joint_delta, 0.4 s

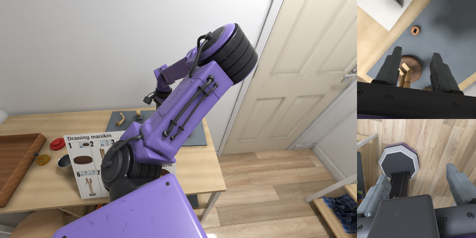R joints 170 -18 -20 112 45 -78 -5, 435 -301 371, 0 0 -100, 0 -100 0, 94. L joints 129 1 -65 116 67 -66 -66, 257 552 203, -14 -4 -99, -15 99 -2, 47. Torso joints 825. Base. Head 62 47. Camera 88 71 721, 32 61 -73, 88 -47 0

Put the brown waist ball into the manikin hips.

R500500500501500501500500 L486634606539586732098500 B500500500
